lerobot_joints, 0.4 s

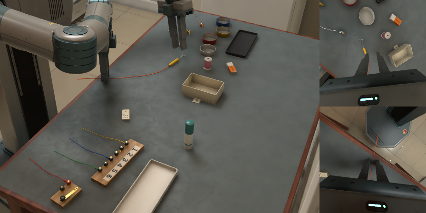R joints 93 1 -100 130 86 -81 93, 318 62 792, 0 0 -100, -60 80 0, 22. L joints 106 65 -104 138 83 -78 153, 472 293 864, 23 -7 -97, 96 -16 24, 30. Torso joints 577. Camera 1187 -805 1653, -45 63 -63, 80 60 1
{"right_j1.pos": 92.6, "right_j2.pos": 1.3, "right_j3.pos": -99.6, "right_j4.pos": 130.4, "right_j5.pos": 85.6, "right_j6.pos": -81.1, "right_j7.pos": 92.5, "right_grip.pos": 17, "left_j1.pos": 105.9, "left_j2.pos": 65.5, "left_j3.pos": -104.1, "left_j4.pos": 137.9, "left_j5.pos": 82.7, "left_j6.pos": -77.6, "left_j7.pos": 153.2, "left_grip.pos": 23, "t1.pos": 577.0}

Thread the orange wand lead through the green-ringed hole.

{"right_j1.pos": 92.5, "right_j2.pos": 1.3, "right_j3.pos": -99.8, "right_j4.pos": 130.2, "right_j5.pos": 85.5, "right_j6.pos": -81.0, "right_j7.pos": 92.4, "right_grip.pos": 14, "left_j1.pos": 105.9, "left_j2.pos": 65.4, "left_j3.pos": -104.1, "left_j4.pos": 137.9, "left_j5.pos": 82.8, "left_j6.pos": -77.7, "left_j7.pos": 153.2, "left_grip.pos": 23, "t1.pos": 576.8}
